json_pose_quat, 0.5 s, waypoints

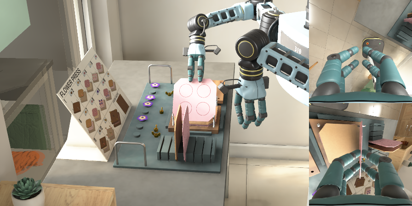R 346 -313 179, 26 56 -79, 34 71 61, 0, tips 19 -5 131, 19 8 131, -19 7 131, -19 -7 130. L 392 260 316, 0 0 -100, 0 -100 0, 8, tips 19 12 131, 19 -12 131, -19 -12 131, -19 12 131. Base. Camera 931 1372 1028, -21 -86 -47, -96 27 -5
{"right": {"position": [0.346, -0.313, 0.179], "rotation": [0.068, 0.207, 0.923, 0.317], "gripper": 0.000, "thumb": [0.019, -0.005, 0.131], "index": [0.019, 0.008, 0.131], "middle": [-0.019, 0.007, 0.131], "ring": [-0.019, -0.007, 0.130]}, "left": {"position": [0.392, 0.260, 0.316], "rotation": [0.000, -1.000, 0.000, 0.001], "gripper": 0.008, "thumb": [0.019, 0.012, 0.131], "index": [0.019, -0.012, 0.131], "middle": [-0.019, -0.012, 0.131], "ring": [-0.019, 0.012, 0.131]}, "base": [0.000, 0.000, 0.000]}

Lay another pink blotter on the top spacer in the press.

{"right": {"position": [0.346, -0.311, 0.177], "rotation": [0.069, 0.207, 0.923, 0.316], "thumb": [0.019, 0.002, 0.128], "index": [0.019, -0.003, 0.126], "middle": [-0.019, -0.002, 0.127], "ring": [-0.019, 0.001, 0.127]}, "left": {"position": [0.391, 0.260, 0.316], "rotation": [0.000, -1.000, -0.001, 0.000], "gripper": 0.007}}
